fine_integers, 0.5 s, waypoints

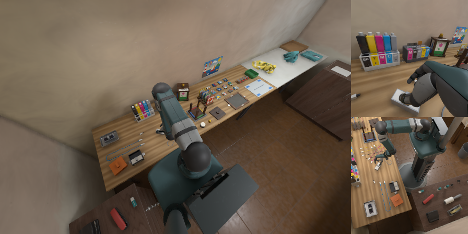R 488 -26 87, 42 41 -81, 69 -72 0, 20, tips 15 22 124, 15 71 125, 6 44 74. Base. Camera -1 134 1016, 46 -31 -83, -55 -83 0
48768,-2557,8716,-25850,-10396,-8379,2025,1502,2216,12430,1499,7097,12542,631,4386,7379,0,0,0

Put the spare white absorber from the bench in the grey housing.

48694,-2892,4636,-25819,-9905,-8947,1983,1518,2270,12420,1498,7163,12538,626,4385,7388,-1,0,-3
